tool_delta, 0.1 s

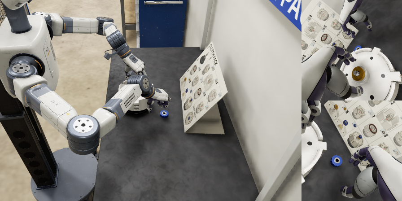R 38 823 855, 0 100 0, 85 0 53, 60, tips 15 10 124, 24 84 125, 6 85 126, -10 40 66, -22 39 60. L -69 777 992, 0 100 0, -88 0 47, 64, tips 15 -8 125, 24 -86 126, 6 -86 125, -10 -40 65, -22 -40 58. Base. Camera 939, 1 67 74, 100 -1 0

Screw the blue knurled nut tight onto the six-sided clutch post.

R507514494500500500501t500500500i500500500m500499500r500500500l500500500 L476518471500500500530t500515500i499486500m500484500r500500501l500500501 B500500500
